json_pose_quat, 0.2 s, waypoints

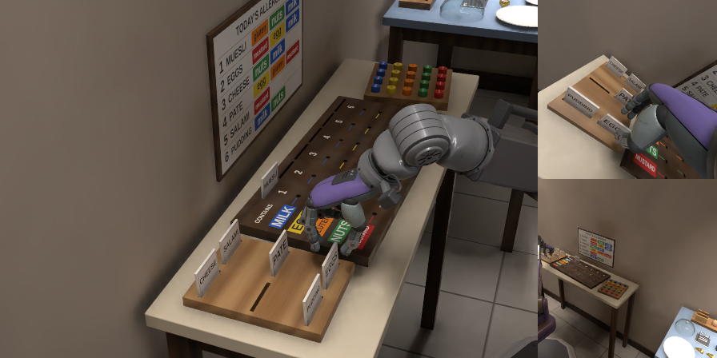R 523 432 79, 0 1 -100, 100 0 0, 30, tips 15 25 122, 24 70 123, 6 70 123, -9 32 78, -18 32 70. Base. Camera 278 1260 742, 32 -78 -54, -93 -37 -2
{"arm": {"position": [0.523, 0.432, 0.079], "rotation": [0.001, -0.706, -0.708, -0.004], "gripper": 0.030, "thumb": [0.015, 0.025, 0.122], "index": [0.024, 0.070, 0.123], "middle": [0.006, 0.070, 0.123], "ring": [-0.009, 0.032, 0.078], "little": [-0.018, 0.032, 0.070]}, "base": [0.000, 0.000, 0.000]}

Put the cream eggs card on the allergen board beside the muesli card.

{"arm": {"position": [0.524, 0.433, 0.069], "rotation": [0.004, -0.706, -0.708, 0.000], "gripper": 0.020, "thumb": [0.015, 0.030, 0.121], "index": [0.024, 0.066, 0.123], "middle": [0.006, 0.065, 0.122], "ring": [-0.009, 0.032, 0.077]}}
